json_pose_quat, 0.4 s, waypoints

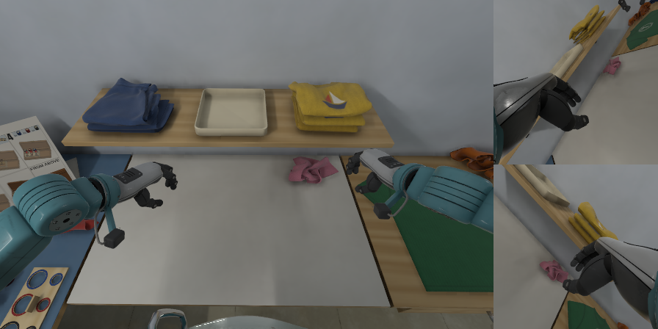R 430 -270 322, 26 4 -97, 95 16 26, 31, tips 15 24 124, 21 70 125, 4 70 125. L 389 191 323, 23 -13 -97, -84 48 -26, 31, tips 15 -24 124, 21 -70 125, 4 -70 125. Base. Head 0 50. Camera 96 -1 773, 65 0 -76, 0 -100 0
{"right": {"position": [0.430, -0.270, 0.322], "rotation": [0.085, 0.639, 0.758, 0.101], "gripper": 0.031, "thumb": [0.015, 0.024, 0.124], "index": [0.021, 0.070, 0.125], "middle": [0.004, 0.070, 0.125]}, "left": {"position": [0.389, 0.191, 0.323], "rotation": [0.067, -0.497, 0.858, -0.112], "gripper": 0.031, "thumb": [0.015, -0.024, 0.124], "index": [0.021, -0.070, 0.125], "middle": [0.004, -0.070, 0.125]}, "base": [0.000, 0.000, 0.000], "head": [-0.001, 0.867]}

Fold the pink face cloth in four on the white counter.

{"right": {"position": [0.430, -0.269, 0.323], "index": [0.021, 0.071, 0.125]}, "left": {"position": [0.389, 0.193, 0.323], "rotation": [0.066, -0.497, 0.858, -0.113], "gripper": 0.032, "thumb": [0.015, -0.023, 0.124]}, "base": [-0.001, -0.082, 0.001], "head": [-0.001, 0.864]}
